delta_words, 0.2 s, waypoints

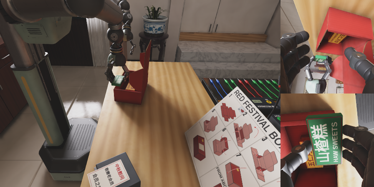R -107 450 762, 0 100 0, -98 0 19, 45, tips 0 -32 145, 23 30 147, 0 31 147, -23 31 147. L -86 412 1046, -1 77 -63, 100 3 2, 56, tips 0 38 145, 23 -36 147, 0 -36 147, -23 -36 146. Base. Camera 586, 1 58 81, 100 -3 0

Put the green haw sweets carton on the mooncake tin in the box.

R right 30 down 8 away 40 tipaway 0 close 15t500509498i500495499m500494499r500494499 L right 44 up 11 away 19 tipnear 14 cw 1 tipright 1 close 8t500496500i500505500m500505500r500505500 B500500500
